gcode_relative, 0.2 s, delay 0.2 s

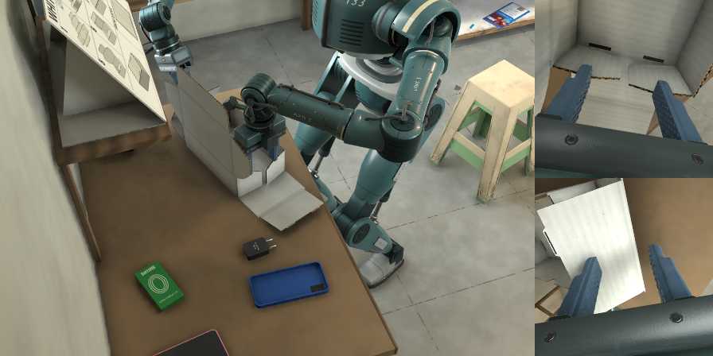R 456 -174 88, 0 52 -86, -1 -86 -52, 48. L 461 125 82, 2 0 -100, -100 2 -2, 62. Base. Camera 1095 976 1184, -41 -54 -74, -78 63 -3

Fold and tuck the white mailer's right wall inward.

T1 G91 G1 X-0.4 Y27.5 Z0.1 A0.0 B0.0 C0.0 S59.6
T2 G91 G1 X0.0 Y0.0 Z0.0 A0.0 B0.0 C0.0 S62.7
